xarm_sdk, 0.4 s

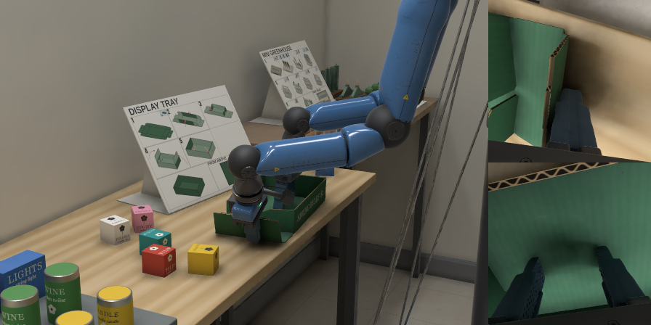R 435 35 17, 15 -1 -99, 7 100 0, 59. L 431 306 20, 5 -41 -91, 8 91 -40, 0. Base. Camera -61 1821 653, 31 -91 -27, -95 -32 0
right.set_servo_cartesian([435.1, 35.0, 16.6, -180.0, 8.8, 175.9])
right.set_gripper_position(536)
left.set_servo_cartesian([431.3, 305.9, 20.3, -156.2, 4.7, 176.8])
left.set_gripper_position(0)
base.move(0.0, 0.0, 0.0)

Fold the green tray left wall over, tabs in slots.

right.set_servo_cartesian([434.8, 34.0, 3.3, -179.8, 8.9, 175.9])
right.set_gripper_position(540)
left.set_servo_cartesian([434.6, 295.2, 53.9, -158.7, 6.6, 176.9])
left.set_gripper_position(362)
